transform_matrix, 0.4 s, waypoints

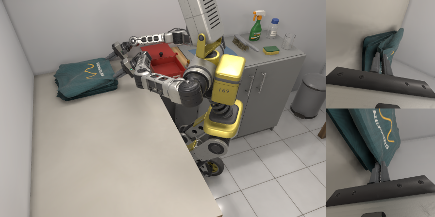R 722 -204 854, 73 48 -49, 41 27 87, 4. L 577 -49 854, 71 50 -49, 40 28 87, 7. Base. Camera -147 1008 1748, 27 -68 -68, -93 -37 -1
right matrix: -0.550 0.410 0.728 0.722 0.835 0.271 0.478 -0.204 -0.001 0.871 -0.491 0.854; gripper: 0.004
left matrix: -0.575 0.401 0.713 0.577 0.818 0.280 0.502 -0.049 0.002 0.872 -0.489 0.854; gripper: 0.007
base: 0.000 0.000 0.000

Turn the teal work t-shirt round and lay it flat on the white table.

right matrix: -0.557 0.414 0.720 0.719 0.831 0.277 0.483 -0.206 0.001 0.867 -0.498 0.840; gripper: 0.002
left matrix: -0.596 0.398 0.697 0.574 0.803 0.300 0.515 -0.052 -0.004 0.867 -0.498 0.841; gripper: 0.008
